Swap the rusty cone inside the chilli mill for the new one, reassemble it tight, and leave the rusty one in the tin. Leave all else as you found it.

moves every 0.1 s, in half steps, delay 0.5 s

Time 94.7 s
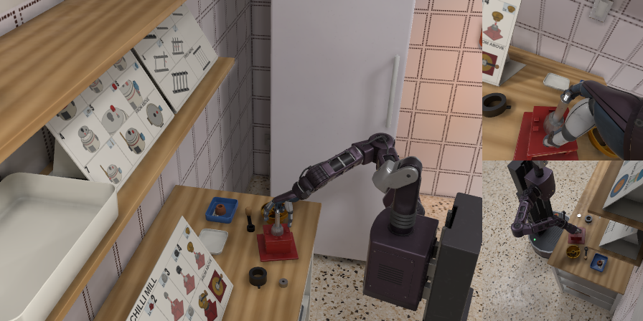C532 R522785616479592466409495542069t512498605i520580605m506580605r492534556l482533550e613741652

R469510440496500500500
R463550427494500499500
R461574421494500499500
R462582420494500499500
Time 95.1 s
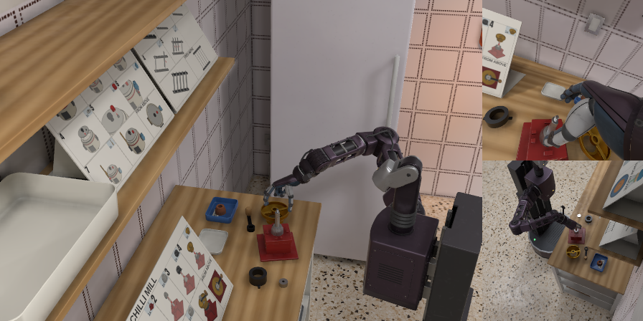C532 R522769615479592466409495542069t512498605i520580605m506580605r492534556l482533550e614734651

R462584420495500502500e410530484
R462584420495500502500e409536479
R463582422496500500500e412544477
R465582423494500499500e413552468
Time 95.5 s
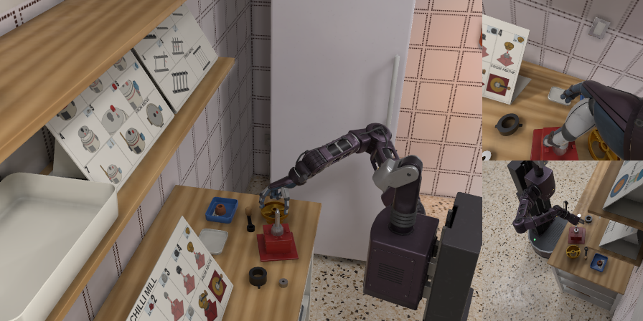C532 R517769605480591464409497542069t512498605i520580605m506580605r492534556l482533550e604731649

R472572439
R485558462497500501500
R494540483
hold
